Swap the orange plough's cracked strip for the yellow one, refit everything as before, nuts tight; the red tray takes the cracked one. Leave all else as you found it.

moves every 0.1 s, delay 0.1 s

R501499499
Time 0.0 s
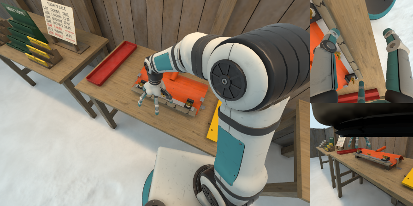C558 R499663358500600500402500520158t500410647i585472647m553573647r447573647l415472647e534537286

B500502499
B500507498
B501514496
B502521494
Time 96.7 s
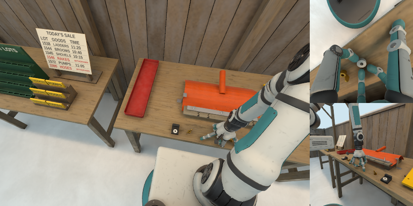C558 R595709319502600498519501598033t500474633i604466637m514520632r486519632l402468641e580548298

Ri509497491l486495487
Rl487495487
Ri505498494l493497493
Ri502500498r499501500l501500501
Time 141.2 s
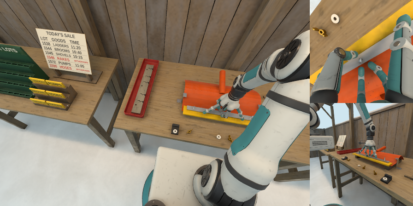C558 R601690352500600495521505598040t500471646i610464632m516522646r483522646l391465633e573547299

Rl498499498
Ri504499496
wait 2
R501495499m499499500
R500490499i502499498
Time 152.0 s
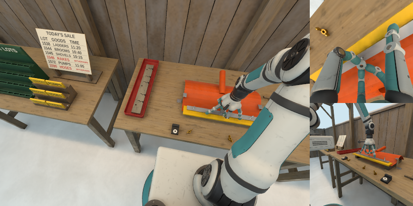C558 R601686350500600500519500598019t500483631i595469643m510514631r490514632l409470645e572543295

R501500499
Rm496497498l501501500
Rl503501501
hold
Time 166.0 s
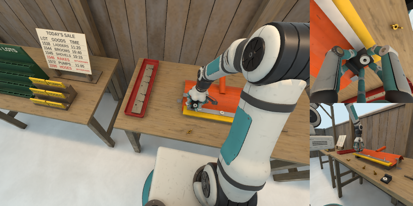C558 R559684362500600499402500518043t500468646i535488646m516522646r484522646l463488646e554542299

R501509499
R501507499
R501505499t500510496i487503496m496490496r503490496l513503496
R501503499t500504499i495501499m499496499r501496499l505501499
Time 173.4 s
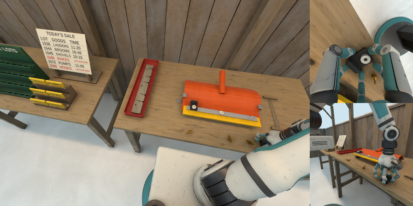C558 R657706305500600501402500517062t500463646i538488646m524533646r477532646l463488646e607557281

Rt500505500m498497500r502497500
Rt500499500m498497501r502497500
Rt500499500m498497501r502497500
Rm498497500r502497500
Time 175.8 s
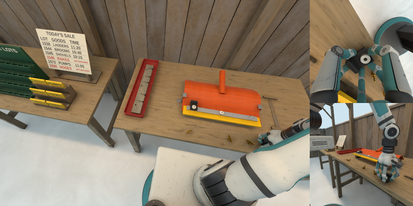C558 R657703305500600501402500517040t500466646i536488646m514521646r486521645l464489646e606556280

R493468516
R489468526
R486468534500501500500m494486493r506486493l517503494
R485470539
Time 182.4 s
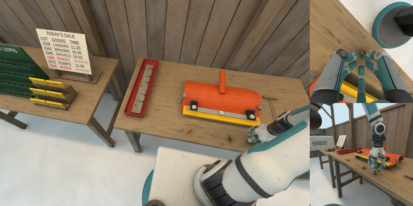C558 R639699311500600500407500536024t500479645i519494644m511515645r489516644l482494644e596548282

Rt500499501i502499501
hold
R500500500i501500501
hold
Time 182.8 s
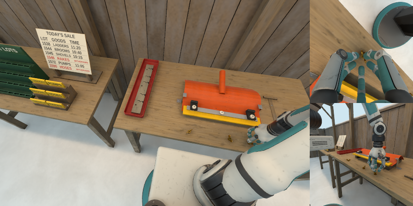C558 R639699311500600500407500536030t500477646i522493646m513519646r487518646l478493646e596548282

hold
R499503498
R498508498
R499512498500499500500
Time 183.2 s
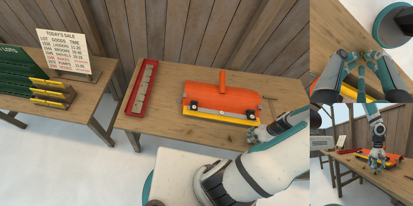C558 R639700311500600500407500536030t500477646i522493647m514519646r487518646l478493646e596549283

R499515499
R499512499
R500507499
R500502499
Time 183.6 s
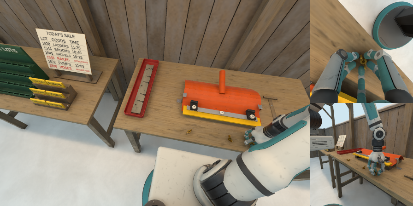C558 R639706310500600500406500535030t500477646i522493647m514519646r487518646l478493646e600553285

hold
Rt500501500i498500500m499499500r500499500l501500500
Rt500505500i495501500m497496500r502497500l504501500
hold
Rt500505500i495502500m497496500r503497500l504501500
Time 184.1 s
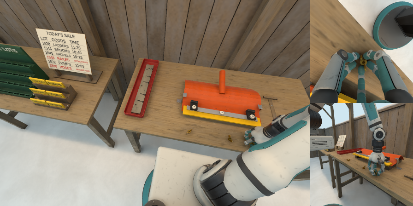C558 R639706310500600500406500535026t500479647i520493647m512517647r488517646l480493646e600553285

Rt500505500i495502500m497496500r503496500l504502500
Rt500505500i497501500m500499500l504502500
Rt500505500i500500499r503496500l504502500
Rt500506500r504496500l505501500
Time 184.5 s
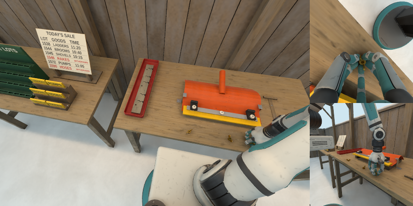C558 R639706310500600500406500535019t500484647i517494648m511515647r489514647l484495647e600553285

Rt500506499r504496499l505501500
Rt500506499r504495499l505501500
Rt500501499m499499499r503497499l505502500
Rr501499499l506502500
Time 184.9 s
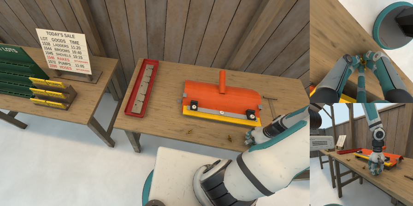C558 R639706310500600500406500535015t500488648i518494647m512516648r492511648l488496647e600553285

Rl507502501
Rt500503498i498501499m498497498r502497498l508502500
Rt500508496i491503496m494491495r507491495l509503494
Rt500513493i485505492m489486491r510485490l515505487
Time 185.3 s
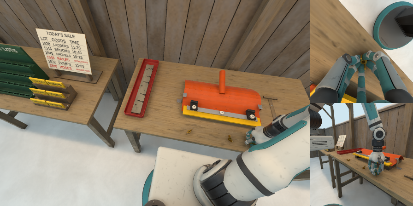C558 R639705311500600500406500535015t500488647i519494647m512516647r493511647l492498650e600552285

Rt500515491i481506489m487483488r512483487l519506483
Rt500514492
Ri483507490m489484489r511484488l518505487
hold
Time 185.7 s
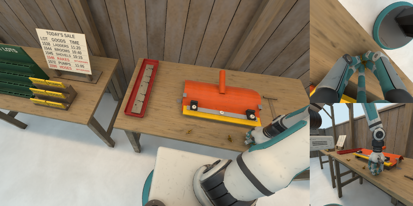C558 R639706310500600500406500535012t500489646i517493646m511516647r494510646l492498647e600553285

hold
R500494499
R500488500
R500478502
R499470506500499500500m490484489
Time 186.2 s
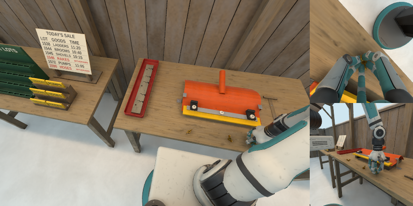C558 R639701311500600500406500535012t500489646i517493646m511516647r494510646l492498647e597550283

R501465516500498500500
R503464527500496500500i484508489r510484488
R504466537500495500500i484509490m490484490
R505471543500495501500
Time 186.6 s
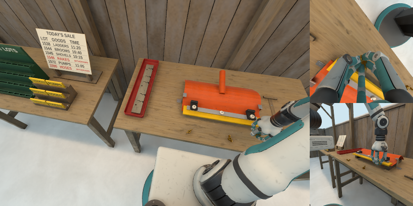C558 R640686322500600500405500530012t500490646i517493646m511515646r494510646l492498647e589544283

R505480546500494501500
R505488544500494500500
R504494534501496500500
R502498522501497500500r510483488
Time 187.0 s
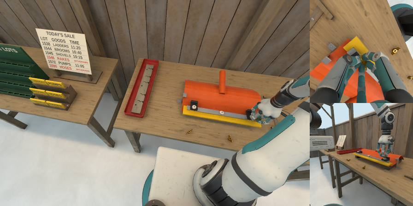C558 R642680339500600500403500523012t500490646i517494646m511516647r494510646l492498647e588547288

R501499510m490483489
hold
Ri484509490
R500499499
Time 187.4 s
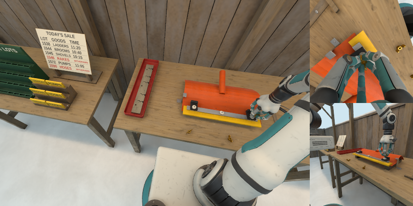C558 R643680343500600500402500521012t500490646i517494646m511515647r494509646l492498647e589548291

hold
Ri485510490
Rm491483489
R500500499
R500502500
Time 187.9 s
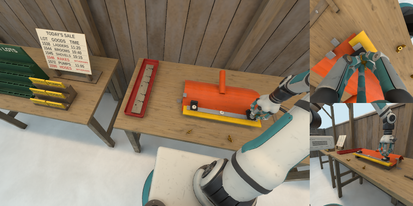C558 R643680343500600500402500521012t500490646i517494646m511516647r494509646l492498647e589549291

R500504500
R500505500
R500504500
R499503499500501500500
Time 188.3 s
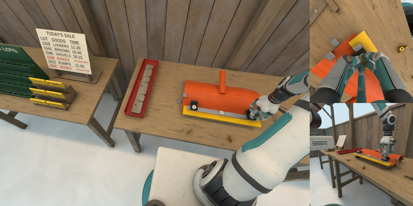C558 R643682344500600500402500521012t500490646i517494646m511516647r494509646l492498647e590549291

R499502499500508500500
R500501499500517500500i483506490m488484489r511485488
R501500498500532500500
R501500497500546500500i484508490
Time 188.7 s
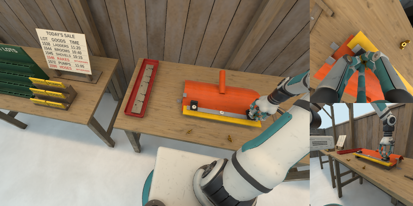C558 R643683344500600500408500539011t500490646i516492646m513515647r494509646l493498646e590550292

R501500497500552500500m486485489
R501500496500553500500
R500500496500553500500
R499500496500552500500i485509490
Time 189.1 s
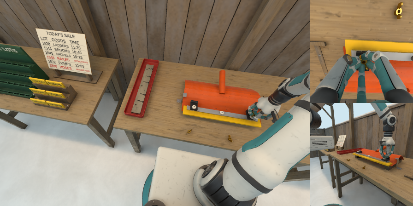C558 R644683342500600500472500596011t500490646i516492646m513515647r494509646l493498646e591550291

R499500497500552500500
R498500497500553500500i485510490
R498500497500553500500
R498500498500552500500
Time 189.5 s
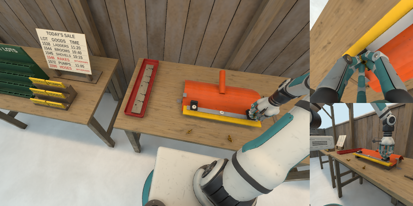C558 R643683341500600500549500587011t500490646i516492646m513515647r494509646l493498646e590549291

R497500498500552500500m485486489
R497500499501552500500
R497500500501552500500
R498500500500552500500m486485489
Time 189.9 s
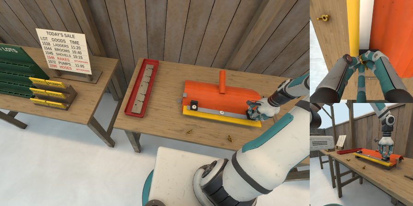C558 R642683341500600500593500536011t500490646i516493646m512515647r494509646l492498646e590549291

R498500501500552500500
R498500501500552500500
R498500501500552500500i485510491
R499500502500552500500
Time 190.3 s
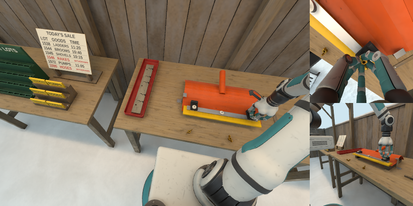C558 R641683341500600500591500459011t500490646i516493646m512515647r494509646l492498646e590549291

R499500502501552500500
R500500502501552500500
R500500502500552500500i486511490
R501500502500552500500
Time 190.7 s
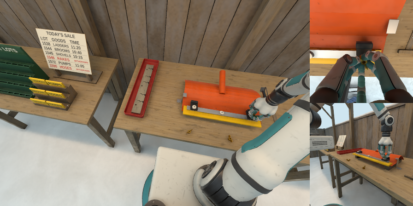C558 R641683342500600500535500406011t500490646i516493646m512515647r494509646l492498646e589549291

R501500502500551500500m485485489
R501500501500551500500
R501500501500546500500t500508495i490506494m490490493r507490493l512503492
R501500500500526500500t500502499i498502499m498497499r502497499l503501499
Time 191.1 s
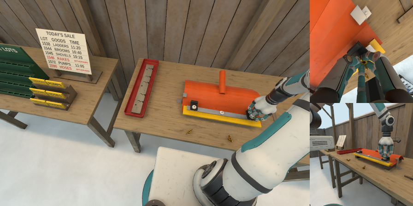C558 R641683344500600500460500408011t500490646i516493646m512516647r494509646l492498646e589549292

R500500499500508500500t500499500i500499500m501500500r499500500l499500500
Ri501500500
Rt500499499m500501499r500500499l500500499
Ri501500499r500500499l500500499
Rt500496499i503499499m501503499r498502499l497499499
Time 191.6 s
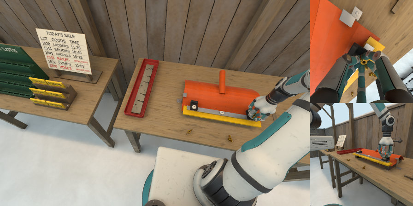C558 R641683344500600500447500415016t500488646i518492647m513517647r492511647l490498647e590550292

Rt500490501i508499500m504506500r495505500l491497500
Rt500484500i512498500m506510499r493508500l486495500
Rt500481500i513497500m507510500r492510500l485494500
Rt500486500i512497500m506509500r492511500l486494500
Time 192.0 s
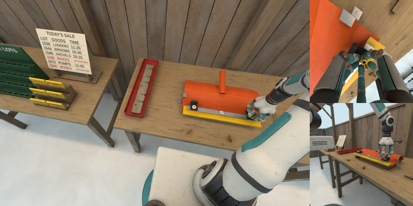C558 R641683344500600500447500415029t500479646i524491646m516522646r489515646l484496646e590550292

Rt500490501i511497501m506509501r493511501l487495501
Rt500492501i511497501m506509501r493510501l488496501
Rt500491500i512496500m507509500r493510500l488496500
Rt500492500i509497500m506507500r494508500l490497500
